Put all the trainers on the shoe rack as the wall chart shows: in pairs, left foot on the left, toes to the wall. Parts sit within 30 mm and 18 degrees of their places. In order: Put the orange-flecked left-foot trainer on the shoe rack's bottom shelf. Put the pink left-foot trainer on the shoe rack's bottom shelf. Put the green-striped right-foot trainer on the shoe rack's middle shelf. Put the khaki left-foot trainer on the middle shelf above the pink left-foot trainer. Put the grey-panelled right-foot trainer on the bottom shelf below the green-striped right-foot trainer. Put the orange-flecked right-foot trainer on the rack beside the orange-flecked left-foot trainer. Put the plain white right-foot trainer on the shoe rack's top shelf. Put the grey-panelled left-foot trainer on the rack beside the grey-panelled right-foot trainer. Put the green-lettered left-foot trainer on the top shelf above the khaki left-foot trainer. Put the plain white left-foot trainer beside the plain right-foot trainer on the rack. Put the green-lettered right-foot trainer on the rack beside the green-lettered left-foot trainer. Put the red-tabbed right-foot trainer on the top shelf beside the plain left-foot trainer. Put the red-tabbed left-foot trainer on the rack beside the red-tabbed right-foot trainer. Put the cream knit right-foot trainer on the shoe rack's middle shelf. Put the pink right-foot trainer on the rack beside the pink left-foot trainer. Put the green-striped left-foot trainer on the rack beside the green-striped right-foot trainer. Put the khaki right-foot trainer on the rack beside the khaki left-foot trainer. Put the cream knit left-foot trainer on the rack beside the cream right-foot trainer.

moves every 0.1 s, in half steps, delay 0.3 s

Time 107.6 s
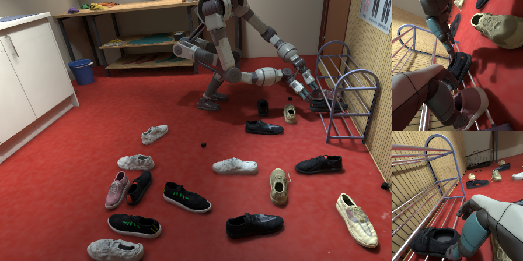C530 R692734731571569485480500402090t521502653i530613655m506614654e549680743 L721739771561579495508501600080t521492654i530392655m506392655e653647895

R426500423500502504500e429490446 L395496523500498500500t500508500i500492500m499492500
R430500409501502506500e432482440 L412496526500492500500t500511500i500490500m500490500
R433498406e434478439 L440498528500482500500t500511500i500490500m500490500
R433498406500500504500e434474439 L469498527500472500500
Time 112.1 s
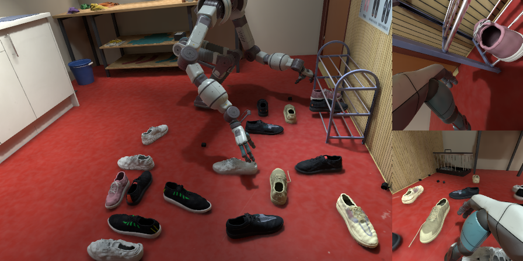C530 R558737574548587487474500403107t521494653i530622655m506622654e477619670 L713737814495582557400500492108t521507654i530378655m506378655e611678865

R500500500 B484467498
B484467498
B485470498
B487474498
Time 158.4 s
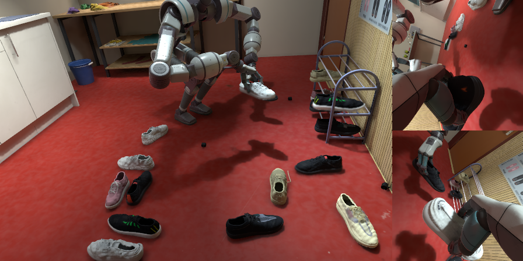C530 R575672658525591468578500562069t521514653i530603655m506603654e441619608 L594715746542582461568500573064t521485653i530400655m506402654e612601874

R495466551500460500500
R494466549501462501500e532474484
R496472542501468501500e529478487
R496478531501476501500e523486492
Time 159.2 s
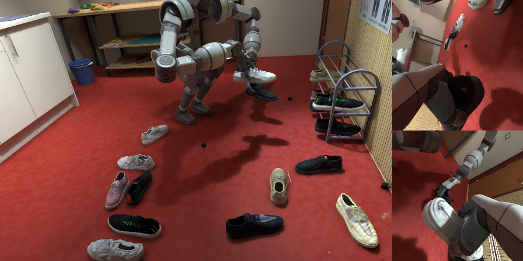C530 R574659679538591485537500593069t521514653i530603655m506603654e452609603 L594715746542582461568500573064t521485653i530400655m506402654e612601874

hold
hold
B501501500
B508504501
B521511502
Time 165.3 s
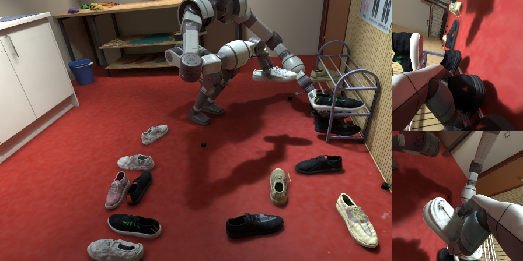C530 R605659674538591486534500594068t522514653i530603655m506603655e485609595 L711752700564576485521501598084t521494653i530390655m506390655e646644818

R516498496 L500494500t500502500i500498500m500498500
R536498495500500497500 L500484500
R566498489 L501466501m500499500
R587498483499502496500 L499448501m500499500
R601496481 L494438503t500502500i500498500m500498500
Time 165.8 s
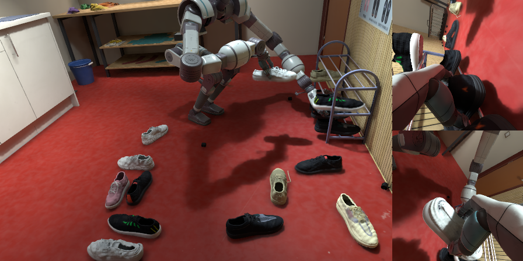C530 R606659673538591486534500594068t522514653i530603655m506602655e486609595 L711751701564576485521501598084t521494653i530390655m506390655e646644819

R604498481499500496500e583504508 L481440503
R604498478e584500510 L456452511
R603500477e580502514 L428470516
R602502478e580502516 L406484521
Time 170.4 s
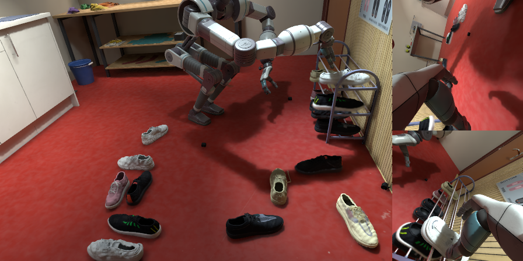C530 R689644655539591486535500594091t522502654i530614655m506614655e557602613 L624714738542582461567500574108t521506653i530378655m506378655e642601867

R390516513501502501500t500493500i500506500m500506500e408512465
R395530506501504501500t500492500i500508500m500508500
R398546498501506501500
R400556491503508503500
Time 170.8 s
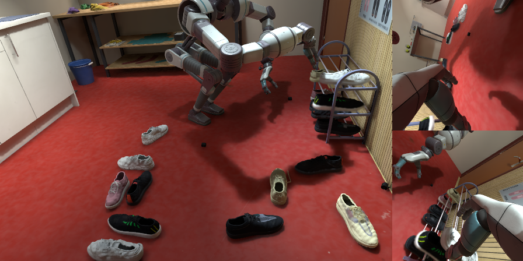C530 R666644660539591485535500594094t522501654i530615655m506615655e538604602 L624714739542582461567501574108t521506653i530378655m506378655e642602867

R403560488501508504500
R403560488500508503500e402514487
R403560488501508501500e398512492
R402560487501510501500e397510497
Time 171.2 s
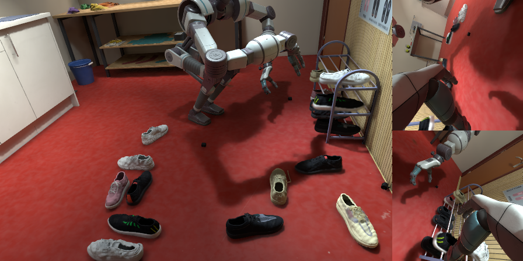C530 R644654659537591484540499591107t522494654i530622655m506622655e517608597 L624714739542582461567501574108t521506653i530378655m506378655e642601867

R401560490501510501500
R401560490499508501500
R403560488499508501500
R403558488501508501500
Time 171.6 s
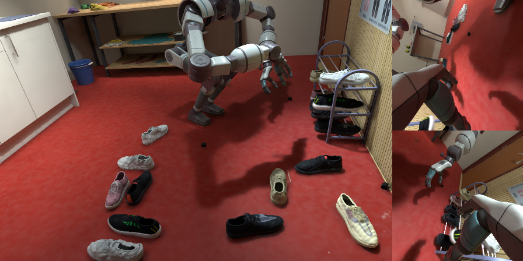C530 R623666657535592482546499589108t522494654i530622655m506622655e496611595 L624714739542582461567500574108t521506653i530378655m506378655e642601867

R403558488501508501500
R403558488501508501500
R403560488501510501500
R403560488499510501500e413476517
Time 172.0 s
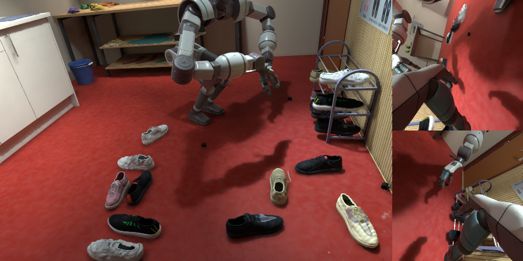C530 R602679654534592480552499586108t522494654i530622655m506622655e474612597 L624714739542582461567501574108t521506653i530378655m506378655e642601867

R403560488499508501500
R403558488501508501500
R401558490501508501500
R401558490500510500500
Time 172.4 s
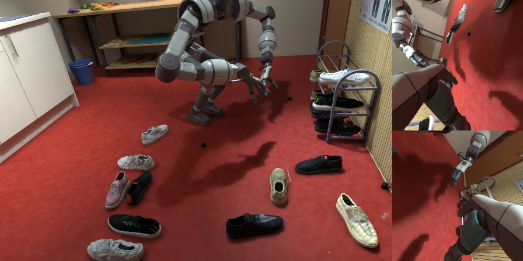C530 R579692652532592477558500581108t522494654i530622655m506622655e450607602 L624714739542582461567500574108t521506653i530378655m506378655e642601867

R403560488500510500500
R404558487500508503500
R414552489500508503500
R428542492
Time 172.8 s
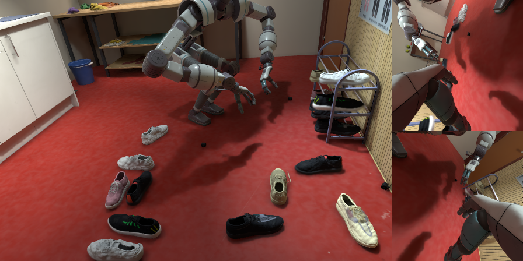C530 R561703650530592476563500578108t522494654i530622655m506622655e437602605 L624714739542582461567500574108t521506653i530378655m506378655e642601867

R453528496500504500500
R478514496
R494506500
hold
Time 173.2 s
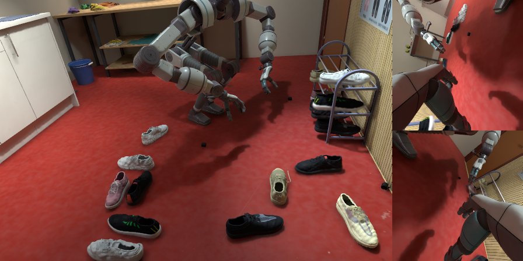C530 R544713648528593475566500575108t522494654i530622655m506622655e427597610 L624714739542582461567500574108t521506653i530378655m506378655e642601867

R500500500
hold
B500500499
B503499492
B508497480
B514494465
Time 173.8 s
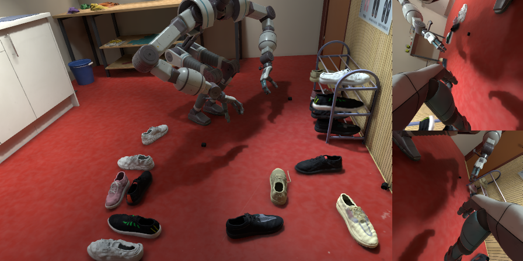C530 R542714647528593475567500574108t522494654i530622655m506622655e426596610 L624714739542582461567500574108t521506653i530378655m506378655e642601867

B519492451
B523490439
B527489431
B529488427
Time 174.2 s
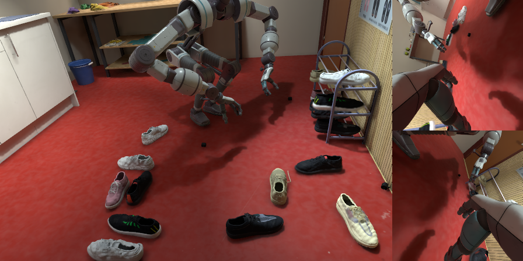C530 R537714642526593473571500570108t522494654i530622655m506622655e419596612 L624714729540582459571501570108t521506653i530378655m506378655e648602856

B529488425
B528488426
B526489431
B523491440
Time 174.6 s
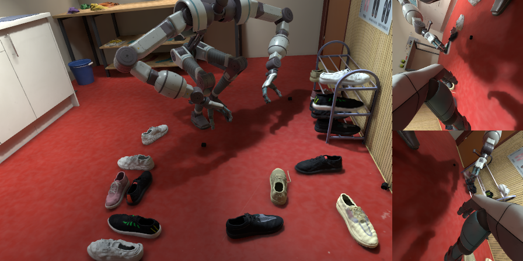C530 R516714626521593469583500555108t522494654i530622655m506622655e394596619 L618714694532582452583500555108t521506653i530378655m506378655e666602814

B519493450
B514494463
B509496478
B504499491
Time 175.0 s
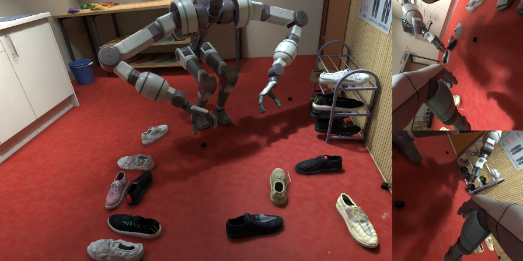C530 R490714614514593465593500538108t522494654i530622655m506622655e369596632 L604714660521582447593500538108t521506653i530378655m506378655e676602768

L502500501500500500500 B502503493
B502507486
B505510475
B508514466
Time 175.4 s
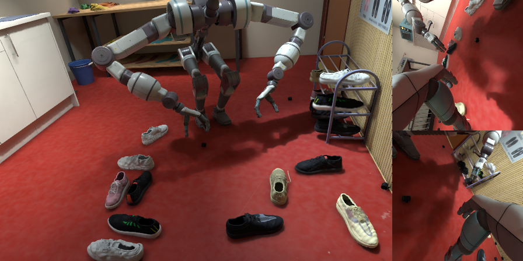C530 R480714611512593464595500530108t522494654i530622655m506622655e361596638 L597714648517582445595500530108t521506653i530378655m506378655e677601750

B510517457
B512521449
B513524442
B515526435
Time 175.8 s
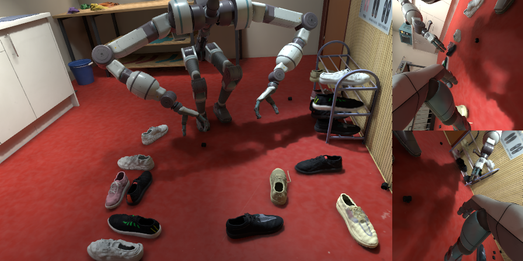C530 R476714612509593463597500524108t522494654i530622655m506622655e359596646 L595714642514582444597500524108t521506653i530378655m506378655e681601738

B517528429
B518530424
B519531421
B519532418
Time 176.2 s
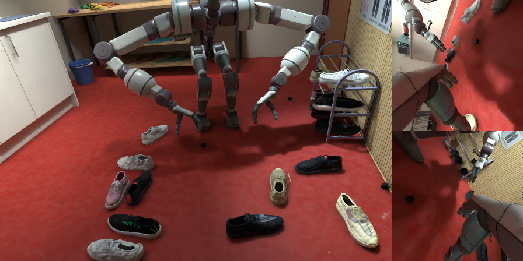C530 R466714616503593462600500508108t522494654i530622655m506622655e356596669 L588714626504582443600500508108t521506653i530378655m506378655e689601707

B520533416
B520534416
B520533417
B519532419
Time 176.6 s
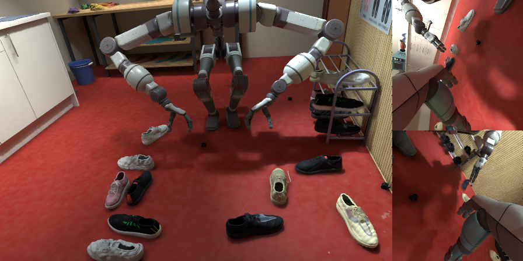C530 R453714624494593463599500485108t522494654i530622655m506622655e358596701 L574714605491582443599500485108t521506653i530378655m506378655e690601661

R500500500 B518531421
B517530425
B516528431
B515525437
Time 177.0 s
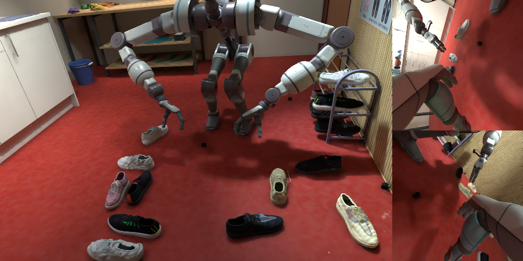C530 R441714636485593465592500461108t522494654i530622655m506622655e367596733 L554714588478582447592500461108t521506653i530378655m506378655e681601614

B513522443
B511520451
B509517459
B507513468
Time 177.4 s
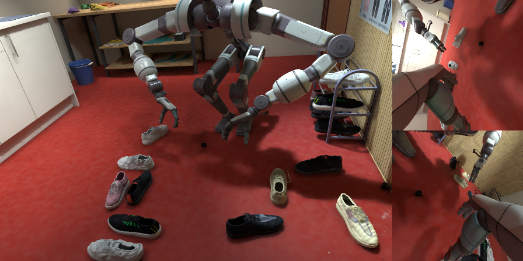C530 R434714647479593469582500443108t522494654i530622655m506622655e382596758 L535714577467582453582500443108t521506653i530378655m506378655e664601577

B505509477
B503505487
hold
hold
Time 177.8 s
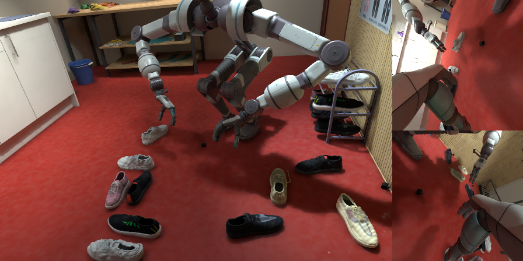C530 R431714655475593472574500433108t522494654i530622655m506622655e393596771 L522714573462582457574500433108t521506653i530378655m506378655e650601556

hold
hold
R492502497500506500500 L496502487500494500500
R480502491500512500500 L490504469500488500500
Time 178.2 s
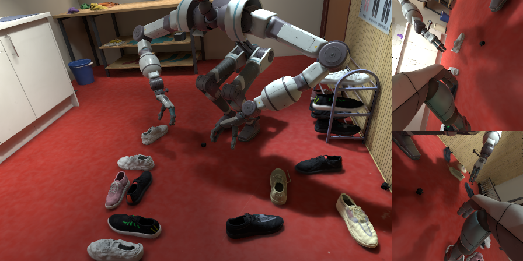C530 R430714657474593473573500431108t522494654i530622655m506622655e395596774 L519714572461582458573500431108t521506653i530378655m506378655e647601552

R465506483499522501500 L482506446500478500500
R453508476497532503500 L475506424500468500500
R444510479497538503500 L475508413500462500500
R440508480498540504500 L476510407499460501500
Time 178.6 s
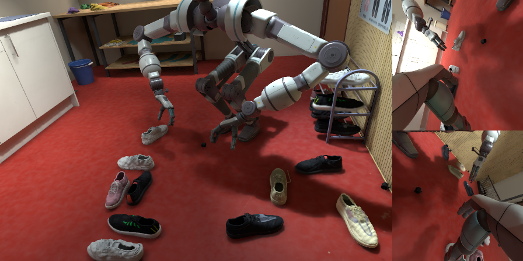C530 R427714655473593474569500427108t522494654i530622655m506622655e396598774 L518715568463582456577500436108t521506653i530378655m506378655e647604554

R438508481498540504500 L480510406499460501500
R437510486498540504500 L484512408500460500500
R437510491498540504500 L486510409500460500500
R438510495498540504500 L488510412497460500500
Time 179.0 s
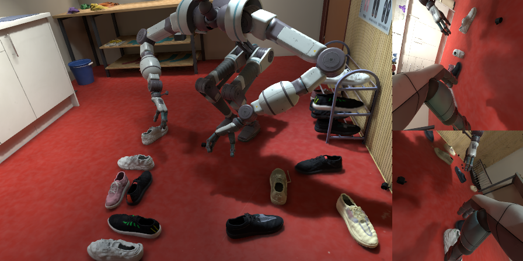C530 R417716651466592480550500413108t522494654i530622655m506622655e400604776 L514717552474582449590500456108t521506653i530378655m506378655e646610556

R439508497498540504500 L495510414497460500500e480546514
R441510501498540504500 L498510416497460500500
R442510505500540506500e524538499 L498510416499460501500
R443510510500540506500 L502512421500460500500
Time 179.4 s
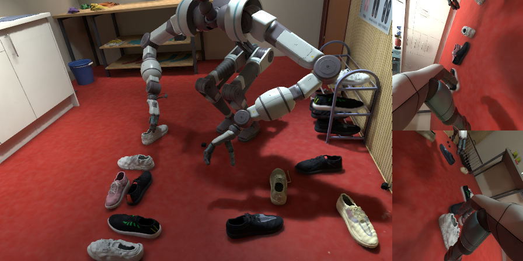C530 R404718649460591491523500403108t522494654i530622655m506622655e406612778 L511719532490582444599500483108t521506653i530378655m506378655e643620559

R443508513501540504500 L506510422499460499500
R447510517501540504500 L508510427499460499500
R450510517501540504500 L508510429497460500500
R451510521501540504500 L509510431497460500500
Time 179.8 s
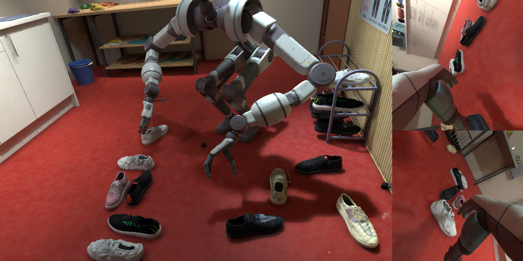C530 R391720651457590502495500400108t522494654i530622655m506622655e411620778 L512721515506582444599500512108t521506653i530378655m506378655e638629561

R457510524501540504500 L513512438499460499500
R460510527501540504500 L514510440500460500500e460540507
R462510530501540504500 L514510442500460500500e457538505
R465510530503538503500 L516510447499460499500e455538507
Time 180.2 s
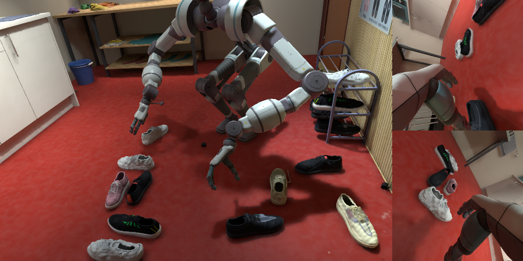C530 R380722655458589515466500406108t522494654i530622655m506622655e416628777 L514724500523582448592500540108t521506653i530378655m506378655e631639565

R471510533504538504500 L515512452499462499500
R472510535504540504500e517532483 L517510454499462499500
R478510535503540503500e517532483 L517510457497460500500
R479510536504540502500 L517512462499460499500
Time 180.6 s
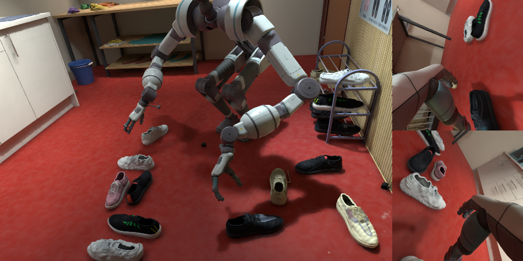C530 R372724661462589527441500419108t522494654i530622655m506622655e421635775 L518726488537582457576500565108t521506653i530378655m506378655e622647566

R486510538504540502500 L515512466499460499500
R491510537504540502500 L515510469499460499500
R493510537504540502500 L513510473499462499500
R496510537504538502500 L513510476499462499500
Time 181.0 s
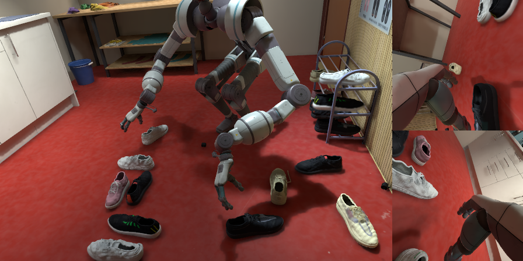C530 R367726669471587539420500440108t522494654i530622655m506622655e425642772 L523729479548582469555500584108t521506653i530378655m506378655e611654567

R500510535504538502500e519528479 L512510481500460500500
R506510536504540502500e519528476 L509512483500460500500
R510510531506540500500 L506510486499462499500
R513510531506540500500 L505512490499462499500
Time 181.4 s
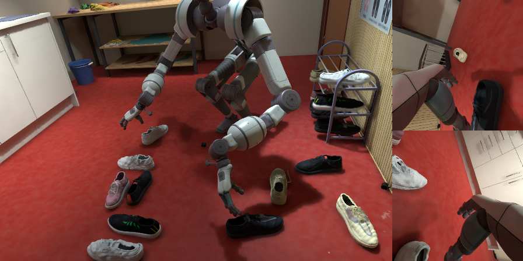C530 R366728677482587547406500465108t522494654i530622655m506622655e430649769 L526731474555582484529500596108t521506653i530378655m506378655e599660568

R518510530506538500500 L504522493500466497500
R520508527506538500500 L503534494500472497500e446504493
R523508525504540499500 L500550497499484499500
R525508520504540499500 L499558499500492500500
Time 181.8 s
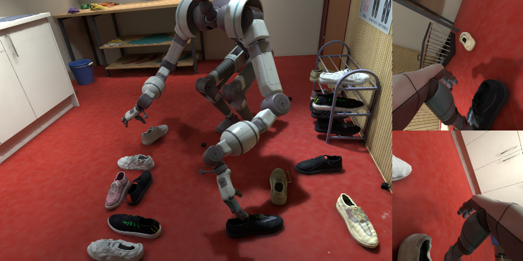C530 R369730686498585553400500497108t522494654i530622655m506622655e436657763 L528734471557582502497500600108t521506653i530378655m506378655e583664568

R531510518504538499500 L499548501
R531510515504538499500e521526469 L500528500
R529508511504534499500 L500512500
R525506506504528499500
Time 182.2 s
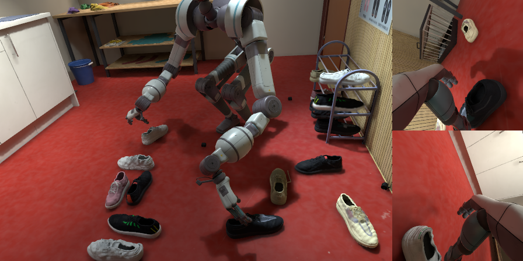C530 R373731690512584553402500522108t522494654i530622655m506622655e441662758 L529743471557582508486500599108t521506653i530378655m506378655e576665567

R525508504503524500500e561544454 L500500500
R523516503501524499500e592560432
R528534504503524497500e593558423
R520550503504518499500e568540435
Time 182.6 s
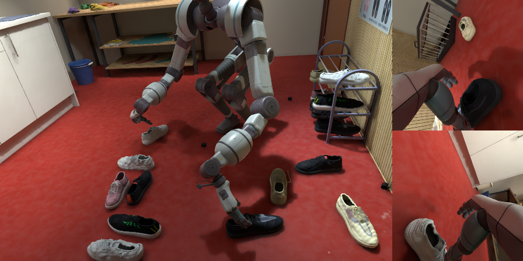C530 R380733693526583550411500545108t522494654i530622655m506622655e445667752 L529747471557582508486500599108t521506653i530378655m506378655e574665568

R513562502503508500500e539522457
R506550500
R501530499
R499512499
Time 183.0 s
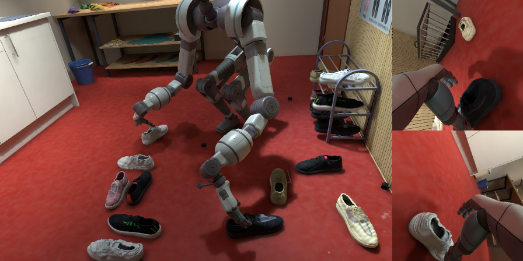C530 R385741693535582545420501560108t522494654i530622655m506622655e464678737 L529747471557582508486500599108t521506653i530378655m506378655e575665568

hold
hold
hold
hold
